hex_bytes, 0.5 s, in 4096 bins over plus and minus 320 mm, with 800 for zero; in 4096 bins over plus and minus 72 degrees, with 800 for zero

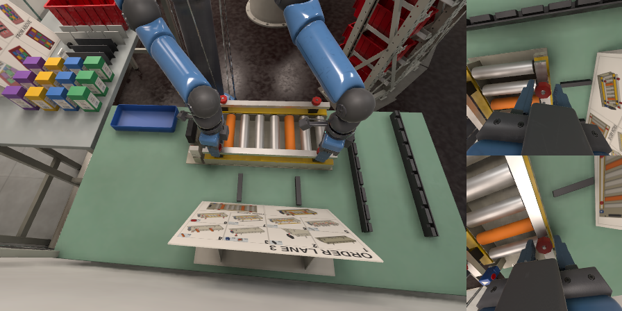R -92 615 330, 0 100 0, -19 0 -98, 41. L 244 615 303, 0 100 0, -38 -1 -92, 41. Base. Camera 730, -6 90 43, 100 6 0

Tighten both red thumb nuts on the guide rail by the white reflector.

8038018037FE7FC15F915801803801800809166915800800800
